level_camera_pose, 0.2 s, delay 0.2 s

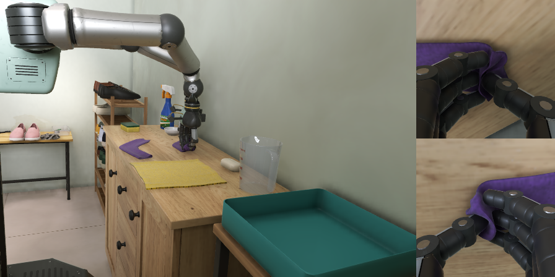R -49 330 1294, 0 100 5, -46 -5 89, 1, tips 0 -6 141, 23 7 144, 0 12 145, -23 6 144. L -64 331 1462, -2 100 -5, 39 5 92, 0, tips 0 5 141, 23 -6 144, 0 -13 146, -23 -6 144. Base. Camera 353, 2 22 98, 100 -7 0
R488583573500600505454495589001t500500500i500500500m500500500r500500500 L484583616498600495539505592000t500500500i500500500m500500500r500500500 B500500500

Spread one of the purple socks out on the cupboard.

R487575573500600505454495589000t500507498i500497500m500492498r500498500 L484575616498600495539505592000t500493496i500501499m500508497r500502499
